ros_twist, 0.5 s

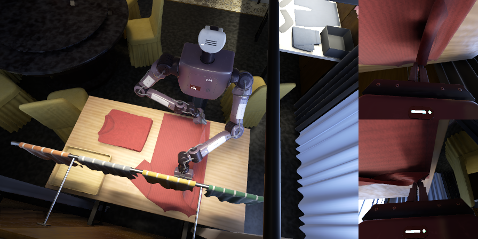R 157 86 865, 0 62 -79, -100 -1 0, 5. L 643 26 900, 57 18 -80, -1 98 22, 3. Base. Camera 881 -11 2265, -45 -6 -89, -22 98 4

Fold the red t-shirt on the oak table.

right_twist: {linear: {x: -0.001, y: -0.022, z: -0.022}, angular: {x: 0.02, y: 0.00, z: 0.00}}
right_gripper: {position: 0.006}
left_twist: {linear: {x: 0.001, y: -0.043, z: -0.046}, angular: {x: 0.04, y: -0.01, z: 0.01}}
left_gripper: {position: 0.005}
cmd_vel: {linear: {x: 0.000, y: 0.000}, angular: {z: 0.000}}
